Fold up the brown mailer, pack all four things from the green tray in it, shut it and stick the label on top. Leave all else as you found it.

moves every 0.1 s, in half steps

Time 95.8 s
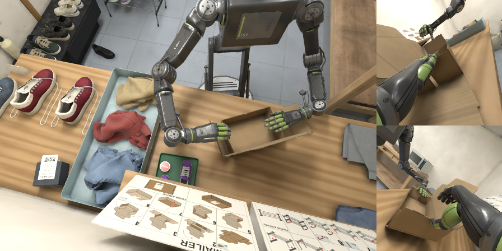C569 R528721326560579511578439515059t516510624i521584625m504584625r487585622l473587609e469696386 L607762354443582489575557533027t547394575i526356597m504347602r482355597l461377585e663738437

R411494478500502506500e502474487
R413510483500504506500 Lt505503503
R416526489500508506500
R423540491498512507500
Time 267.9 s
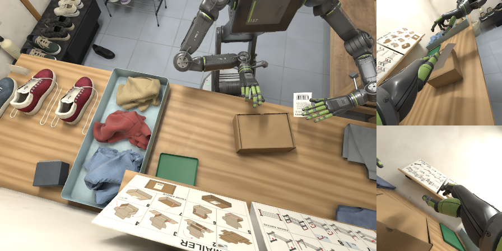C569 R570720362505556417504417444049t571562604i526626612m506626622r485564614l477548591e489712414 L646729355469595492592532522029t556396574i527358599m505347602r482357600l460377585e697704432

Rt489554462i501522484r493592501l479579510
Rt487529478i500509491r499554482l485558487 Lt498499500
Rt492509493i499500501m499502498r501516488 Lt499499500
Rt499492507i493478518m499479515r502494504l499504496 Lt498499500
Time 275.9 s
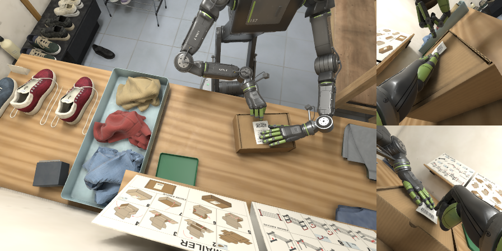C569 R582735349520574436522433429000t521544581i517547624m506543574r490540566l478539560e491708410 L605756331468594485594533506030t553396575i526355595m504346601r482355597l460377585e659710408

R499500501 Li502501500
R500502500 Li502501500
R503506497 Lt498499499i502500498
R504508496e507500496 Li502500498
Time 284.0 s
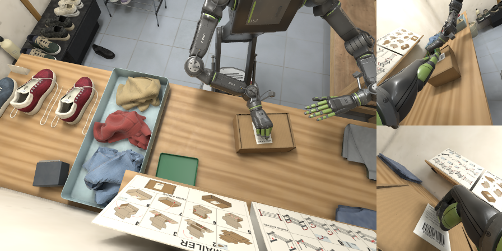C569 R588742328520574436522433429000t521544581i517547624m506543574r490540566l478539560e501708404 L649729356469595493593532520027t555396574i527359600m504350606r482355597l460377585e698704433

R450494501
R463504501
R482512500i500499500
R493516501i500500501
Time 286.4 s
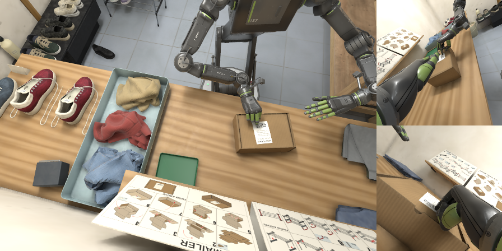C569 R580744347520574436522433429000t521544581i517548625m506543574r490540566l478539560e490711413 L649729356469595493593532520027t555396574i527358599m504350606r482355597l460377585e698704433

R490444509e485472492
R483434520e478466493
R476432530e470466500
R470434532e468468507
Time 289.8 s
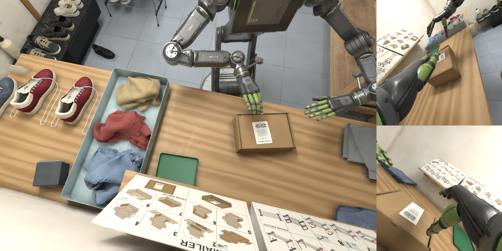C569 R570718357520574436522433429096t515488623i521605625m504606625r487607622l472604602e478698414 L649729356469595493593532520028t555396574i527357597m504350606r482355597l460377585e698704433

hold
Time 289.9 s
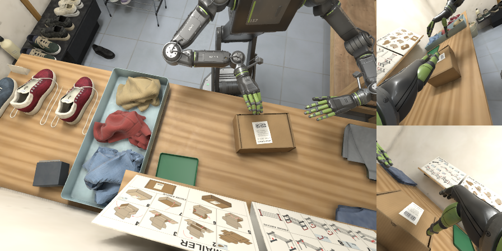C569 R570718357520574436522433429096t515488623i521605625m504606625r487607622l472604602e478698414 L649729356469595493593532520028t555396574i527357597m504350606r482355597l460377585e698704433

hold
hold
hold
hold
hold
hold
hold
hold
hold
hold
hold
Lm500501500
Lm500497496
hold
hold
hold
hold
hold
hold
hold
hold
hold
hold
hold
hold
hold
hold
hold
hold
hold
hold
hold
hold
hold
hold
hold
hold
hold
hold
hold
hold
hold
hold
hold
hold
hold
hold
hold
hold
hold
hold
hold
hold
hold
hold
hold
hold
hold
hold
hold
hold
hold
hold
hold
hold
hold
hold
hold
hold
Lm500501500
Lm500497496
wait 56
Lm500501500
Lm500497496
done
